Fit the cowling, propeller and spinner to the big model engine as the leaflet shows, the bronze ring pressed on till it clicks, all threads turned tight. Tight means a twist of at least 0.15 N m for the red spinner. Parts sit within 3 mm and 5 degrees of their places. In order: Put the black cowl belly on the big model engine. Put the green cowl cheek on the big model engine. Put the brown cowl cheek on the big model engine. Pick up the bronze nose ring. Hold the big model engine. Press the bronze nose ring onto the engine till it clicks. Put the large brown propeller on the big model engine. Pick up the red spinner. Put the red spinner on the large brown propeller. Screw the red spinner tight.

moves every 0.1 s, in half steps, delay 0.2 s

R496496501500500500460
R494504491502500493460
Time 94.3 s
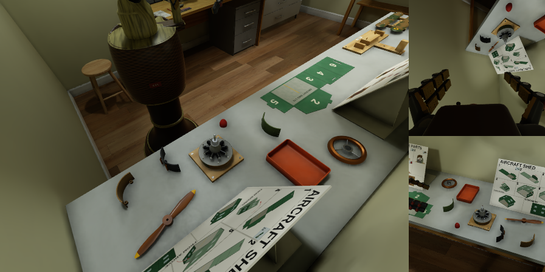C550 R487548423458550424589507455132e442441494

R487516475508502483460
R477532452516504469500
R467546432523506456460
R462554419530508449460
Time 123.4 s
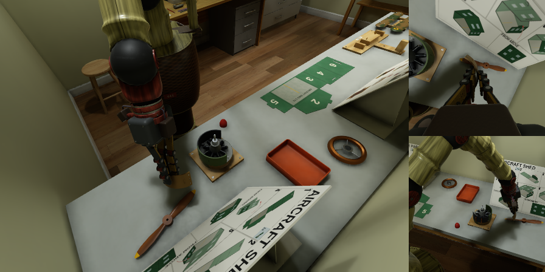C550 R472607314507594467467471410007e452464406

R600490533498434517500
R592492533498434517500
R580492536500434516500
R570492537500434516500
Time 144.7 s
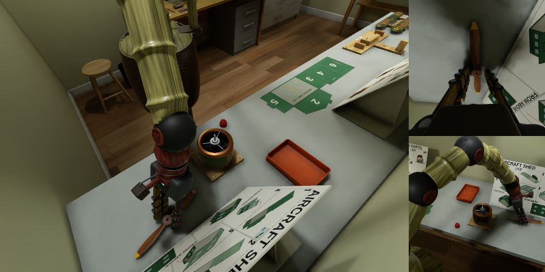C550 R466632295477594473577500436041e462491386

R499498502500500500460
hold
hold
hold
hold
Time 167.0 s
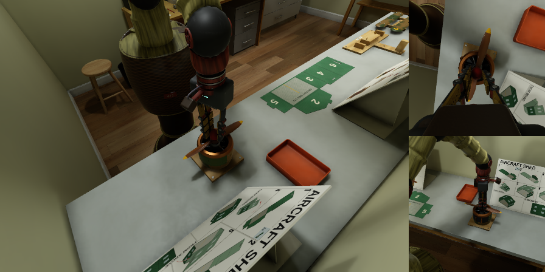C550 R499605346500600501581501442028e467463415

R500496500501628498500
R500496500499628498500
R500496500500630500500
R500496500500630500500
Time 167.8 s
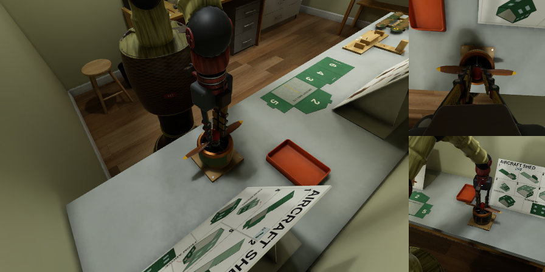C550 R499605346499600501426500432028e467463415

R499496498499630498500
R499496496499630498500
R499496496500628500500
R497496497500628500500
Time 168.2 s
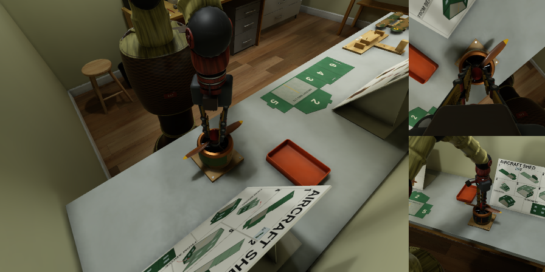C550 R500605346500600502403499525028e467463415

R497496497500628500500
R497496497500630500500
R498496499500630500500
R498496499500628500500
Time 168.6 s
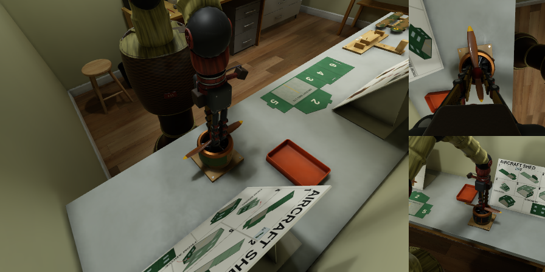C550 R500605346500600502459499591028e467463415

R496496499500628500500
R496496499502628499500
R496496499502622499500
R496496499502580499500
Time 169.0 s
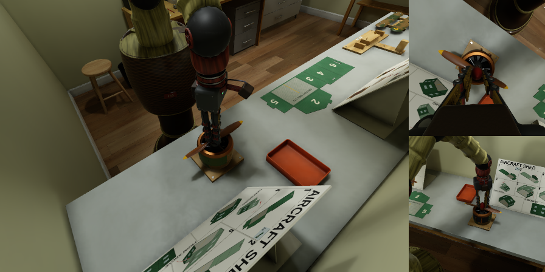C550 R500605346500600501545499589028e467463415

Re505498488
R496496501500506500500
hold
hold
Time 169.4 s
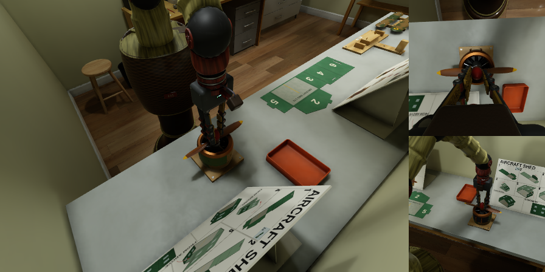C550 R500605346500600501580499560028e467463415

hold
R496496501500496500513
R496496501500484500500
R496496501500444500500
R496496501500400500500
R498496501500376500500
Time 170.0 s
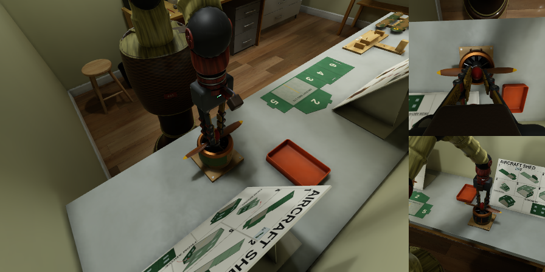C550 R500605346500600501580499560028e467463415

R499496502500370500500
R499496502499370498500
R497496503499372498500
R496496501498372501500
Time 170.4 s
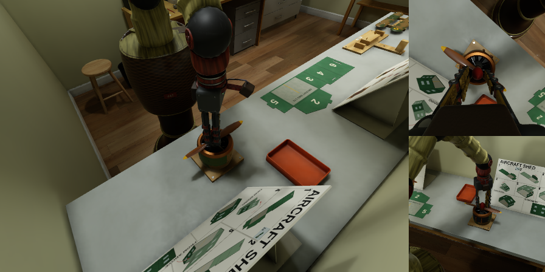C550 R500605346500600502514499599041e467463414

R496496501498372501500
R498496501500370500500
R498498501500370500500
R498498501500370500500
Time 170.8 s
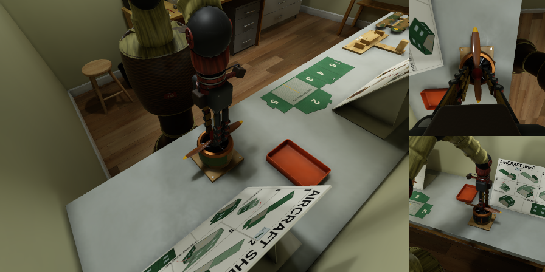C550 R500605346500600501432499573041e467463415

R497498503498372501500
R497496503498372501500
R497496503500372500500
R498496501500370500500
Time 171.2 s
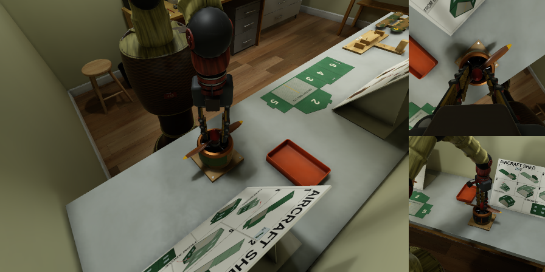C550 R500605346500600501400500492041e467463415

R498496501500370500500
R498496501500372500500
R499496502499372498500
R499496502498372499500
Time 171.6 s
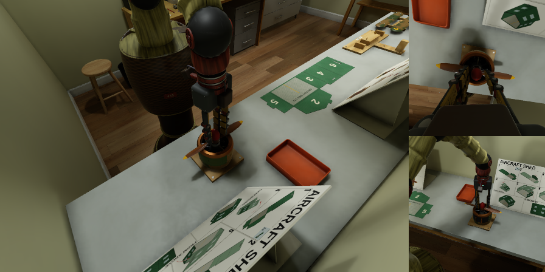C550 R500605346500600501444501417041e467463415

R497496503498370501500
R496496501498370501500
R498498501500370500500
R498498501500372500500
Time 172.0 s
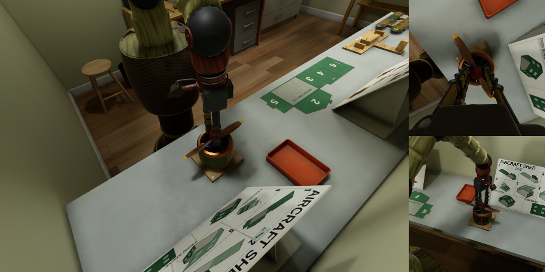C550 R500605346500600501528501404041e467463415

R498496501498372501460
R497496503498372499500
R497496503499380498500
R497498503500424500500
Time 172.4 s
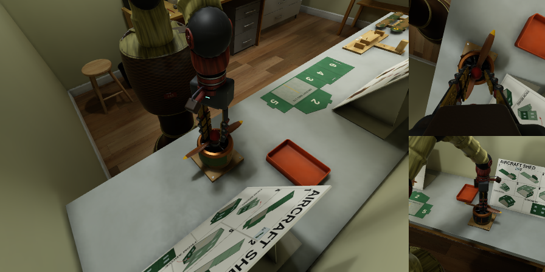C550 R500605346500600501592500462041e467463415

R498498501500482500500
R499498502500550500500
R499498502500598500500
R499498502500624500500
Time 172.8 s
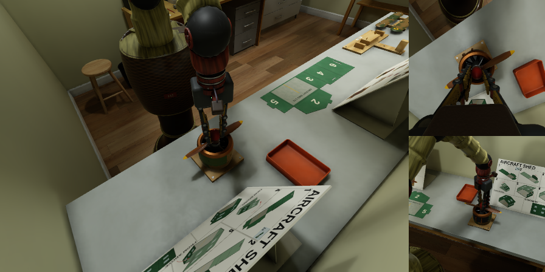C550 R500605346500600501599499516029e467463415

R499498502502630499500
R499496502502630499500
R501496502502630499500
R500496500502630499500
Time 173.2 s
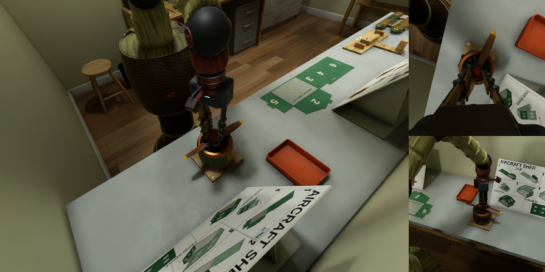C550 R499605346500600500582500443028e467463415

R500496500502630499500
R500496500501630498500
R500496500499630498500
R501496498499630498500
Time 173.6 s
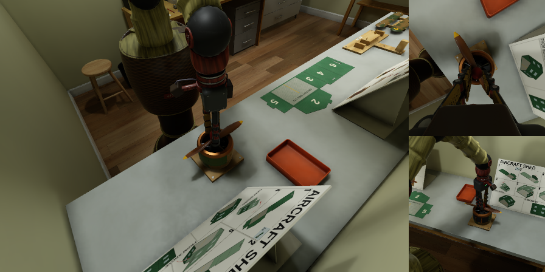C550 R499605346500600501519501402028e467463415

R501496498501630498500
R501496498499630498500
R499496498499630498500
R499496496499630498500
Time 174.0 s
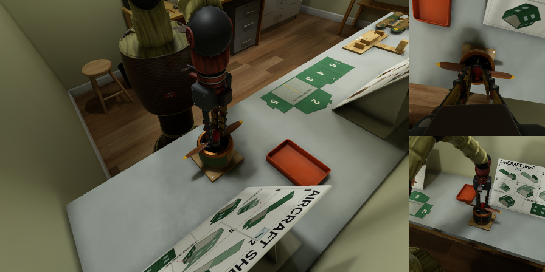C550 R499605346499600501428500431028e467463415

R499496496499630498500
R499496496499630498500
R497496497498630499500
R497496497498630501500
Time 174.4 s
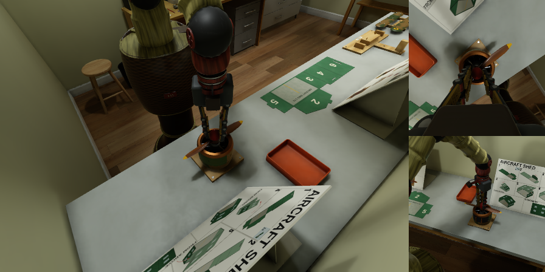C550 R500605346499600502401499513028e467464415

R497496497500630500500
R497496497500630500500
R495496497500630500500
R496496499500630500500
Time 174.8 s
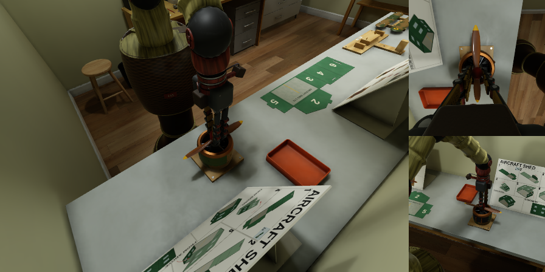C550 R500605346500600502448498585028e467464415

R496496499500630500500
R496496499500630500500
R496496499502622499500
R496496501502580499500
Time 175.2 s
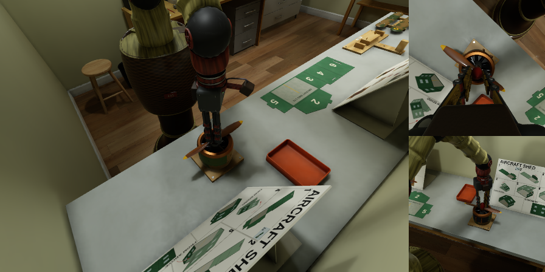C550 R500605346501600501533499594028e467463415

R496496501502534499500
hold
R496496501500502500500
hold
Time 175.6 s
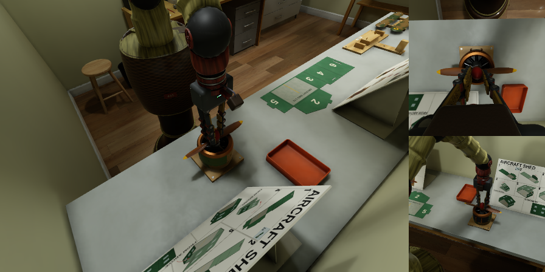C550 R500605346500600501579499561028e467463415

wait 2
R496496501500496500513
R496496501500486500500
R496496501500446500500
R496496501500404500500
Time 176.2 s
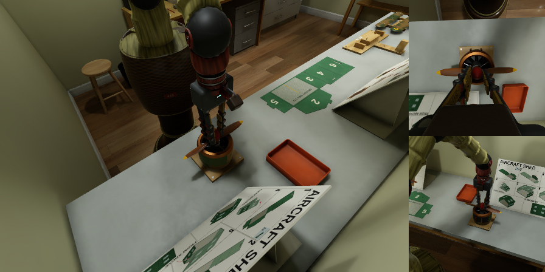C550 R500605346500600501579499561028e467463415

R496496501498378501500
R496496501498372501500
R499496502498372501500
R499496502500374500500
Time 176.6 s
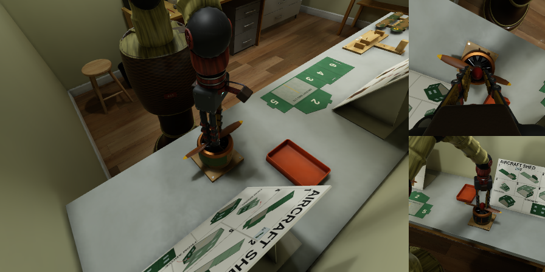C550 R500605346500600501536499593037e467463415

R499496502500374500500
R498496501500374500500
R498496501500374500500
R496496501498374501500
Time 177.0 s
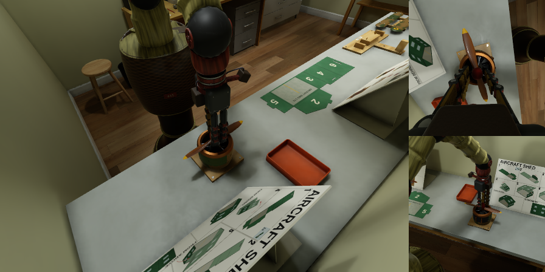C550 R500605346500600501461499592041e467463415

R496496501498374499500
R497496503499374498500
R499496502500374500500
R498498501498374501500
